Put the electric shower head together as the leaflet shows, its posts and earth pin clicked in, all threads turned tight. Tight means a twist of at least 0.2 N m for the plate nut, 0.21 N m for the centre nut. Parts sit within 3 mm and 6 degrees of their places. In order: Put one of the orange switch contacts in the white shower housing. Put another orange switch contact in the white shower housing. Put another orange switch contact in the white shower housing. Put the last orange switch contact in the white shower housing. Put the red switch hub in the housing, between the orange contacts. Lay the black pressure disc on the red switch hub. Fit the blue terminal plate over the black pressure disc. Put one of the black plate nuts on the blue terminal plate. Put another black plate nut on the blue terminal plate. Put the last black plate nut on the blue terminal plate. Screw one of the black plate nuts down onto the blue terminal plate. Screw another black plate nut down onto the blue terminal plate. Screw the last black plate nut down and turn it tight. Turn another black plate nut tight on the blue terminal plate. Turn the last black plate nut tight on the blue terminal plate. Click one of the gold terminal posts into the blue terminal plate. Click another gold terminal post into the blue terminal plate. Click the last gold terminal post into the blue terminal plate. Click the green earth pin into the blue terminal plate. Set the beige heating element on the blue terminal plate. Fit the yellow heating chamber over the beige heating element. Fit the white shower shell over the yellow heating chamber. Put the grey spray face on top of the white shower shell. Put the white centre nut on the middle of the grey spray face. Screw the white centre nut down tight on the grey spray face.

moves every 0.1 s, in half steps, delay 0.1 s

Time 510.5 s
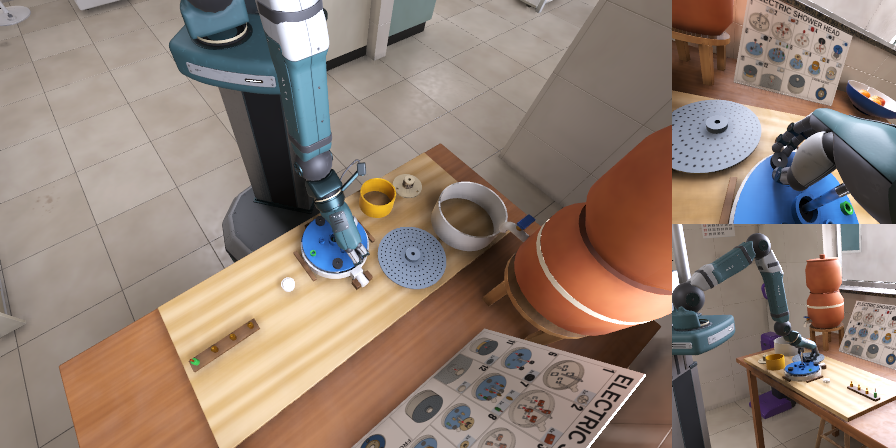C559 R519669333535594506517500401021t508528623i526563625m507567625e482535373

Rt506494501i500511500m500509501
Ri498506500m500508501
R500500500499496501500t503500500i498501500m500506501
R506500500494476520500i499498500
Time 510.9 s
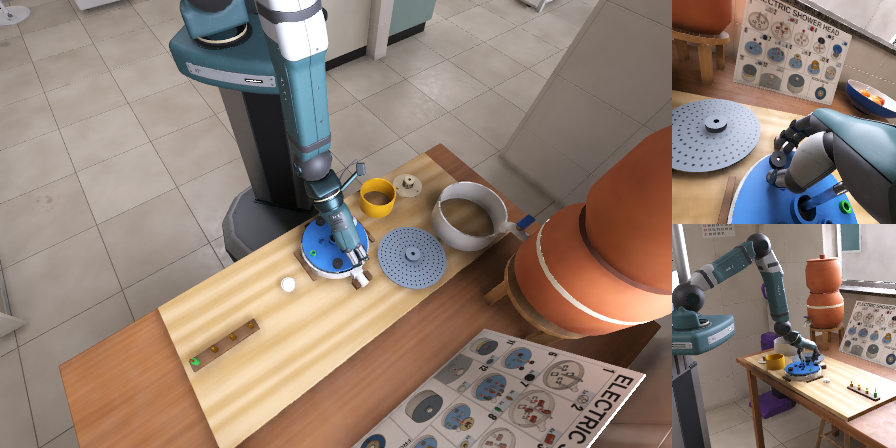C559 R518669333534594506518500402035t513523624i524572625m507575625e482535373

R508500500489454535500m499503501
R510500502485442542500t501500500m499500500
R508498503479438542500m500494500
R507498504475436538500
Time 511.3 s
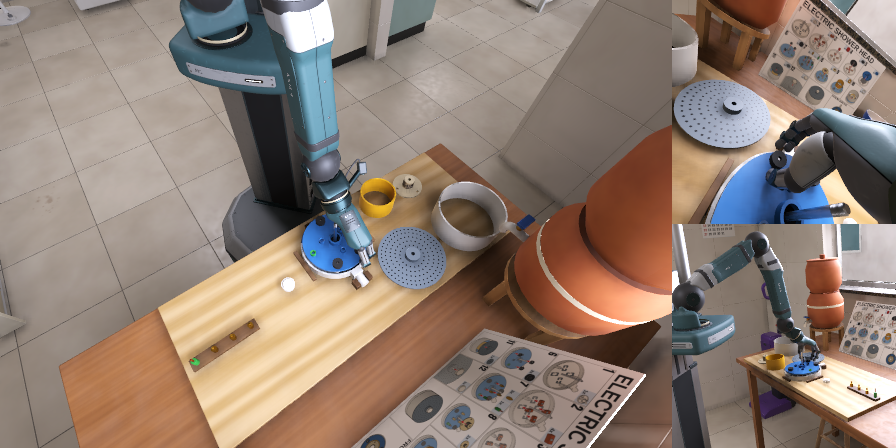C559 R519669333505600502553499415034t515523624i524570625m506575625e483533375

R508498506472436535500m500495500
R507500507467436532500m500498500
R503502509465442527500
R501502507477464516500
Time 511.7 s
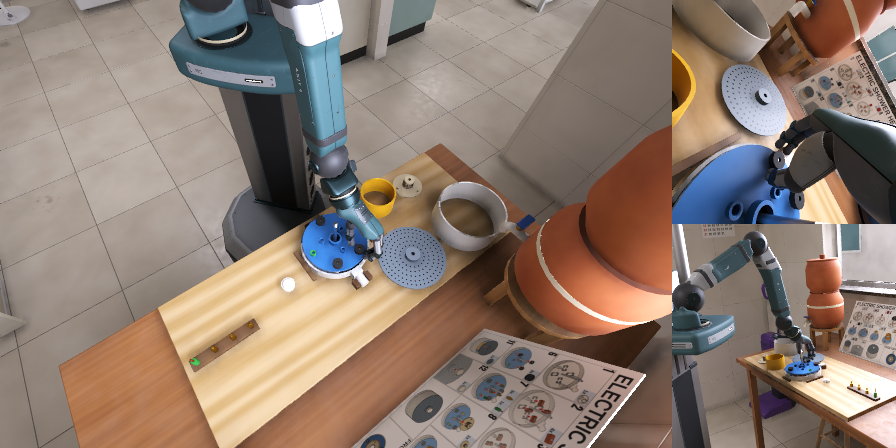C559 R519669333486596477585500447032t515523624i524570625m506571625e485533376

R501500504491486505500
hold
R500500500
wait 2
Rt500503500i500496500m500495500
hold
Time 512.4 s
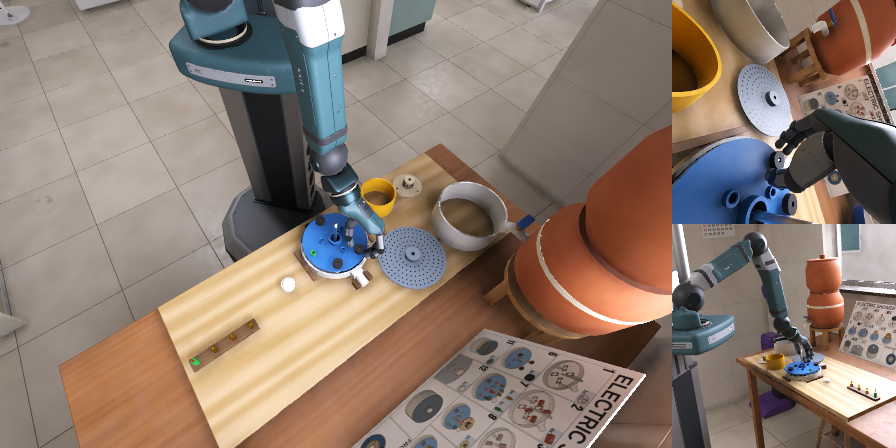C559 R519669333485595472588500453030t515524624i524569625m506570626e485533377

Rt500503500i500496500m500495500
Rt500503500i500496500m500495500
Rt500503500i500496500m500495500
Rt500503500i500495500m500494499
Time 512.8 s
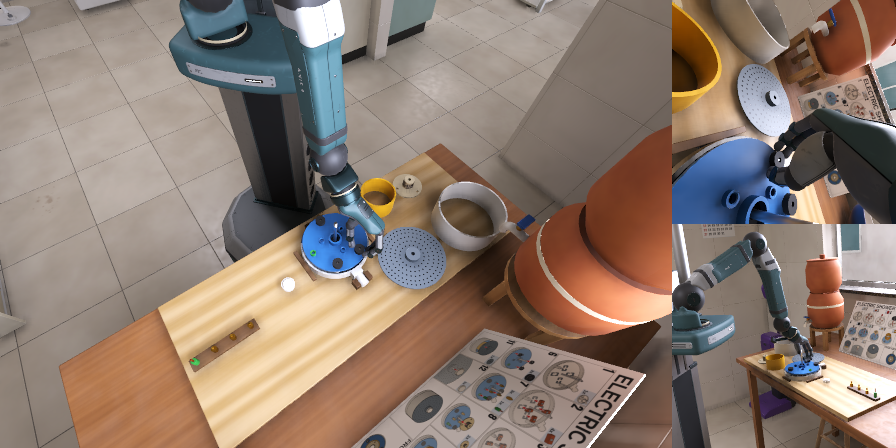C559 R519669333485595472588500453021t515527624i524564625m506563626e485533377

Rt500503500i500495500m500500499
Rt500499500i499500500m500498499
Rt501511497i499496498m500493497
Rt502520494i498491497m499488496
R499500499507510496500t502521493i499490496m499488495
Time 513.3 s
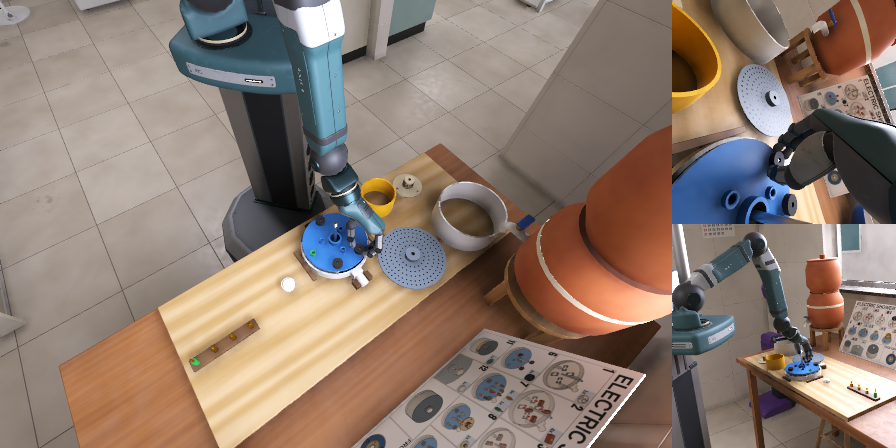C559 R519669333485595472588500453017t515529624i524561625m506562625e485533377

R497498494519530488500
R496498493527544479500t502520493i498491497
R496498493529550475500t504523492i498490497m500487495
R493498493525552474500t506526490i498489496m500485493
